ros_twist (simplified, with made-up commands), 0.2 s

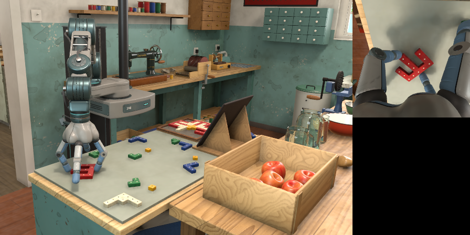R 431 -458 32, 0 -1 -100, 69 72 -1, 72, tips 0 -45 158, 124 0 138, 0 46 158, -124 0 138. Base. Camera 1306 -1052 507, -61 74 -28, 77 64 3

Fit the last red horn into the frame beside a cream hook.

twist: {linear: {x: 0.000, y: 0.000, z: 0.000}, angular: {x: 0.00, y: 0.00, z: 0.00}}
gripper: {position: 0.056}
thumb: {thumb_x: 0.000, thumb_y: 0.014, thumb_z: -0.004}
index: {index_x: -0.025, index_y: 0.000, index_z: 0.020}
middle: {middle_x: 0.000, middle_y: -0.030, middle_z: -0.008}
ring: {ring_x: 0.025, ring_y: 0.000, ring_z: 0.020}
cmd_vel: {linear: {x: 0.000, y: 0.000}, angular: {z: 0.00}}
